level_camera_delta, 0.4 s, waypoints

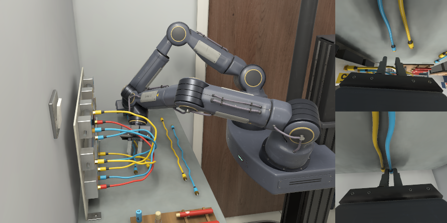R -196 699 1486, -20 71 68, -96 0 -28, 11. L -122 674 1049, -8 70 -71, 99 0 -11, 23. Base. Camera 727, 0 42 91, 100 0 0

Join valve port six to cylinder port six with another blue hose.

R500500500500500500489 L503539499501503500500 B500500500
